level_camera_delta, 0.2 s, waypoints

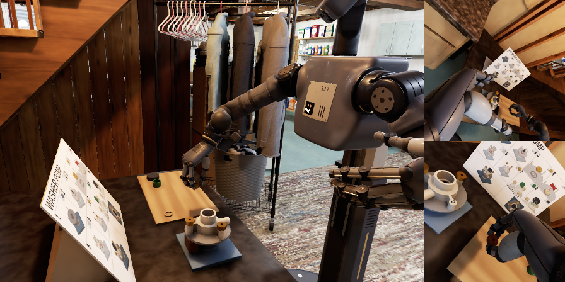R -38 397 818, 0 100 0, -80 0 -60, 16, tips 15 31 124, 24 61 126, 6 63 125, -11 43 56, -22 42 51. L 236 138 398, -50 11 86, 76 -41 50, 96, tips 15 12 123, 21 -106 124, 4 -106 125, -13 -107 122, -28 -104 102. Base. Camera 1281, 1 29 96, 100 -3 0

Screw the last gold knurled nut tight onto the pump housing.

R516491451500500500485t501513496i498491497m500495498r500500500l501499500 L500500500500500500500t500500500
